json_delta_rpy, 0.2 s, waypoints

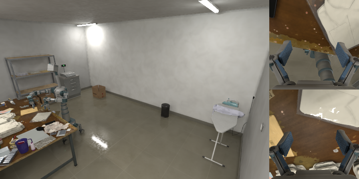R 524 -99 968, -13 -1 -99, 51 86 -8, 92. L 456 229 973, 5 -9 -100, 16 -98 9, 93. Base. Camera 1592 2808 2205, -80 -49 -34, -52 86 0

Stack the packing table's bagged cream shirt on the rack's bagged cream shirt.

{"right": {"position": {"x": 5.9, "y": 5.0, "z": -12.5}, "rotation": {"roll": -1.2, "pitch": 2.3, "yaw": -13.0}, "grip": 0.93}, "left": {"position": {"x": -4.8, "y": -14.2, "z": -12.7}, "rotation": {"roll": -2.5, "pitch": -0.7, "yaw": 4.0}, "grip": 0.93}}
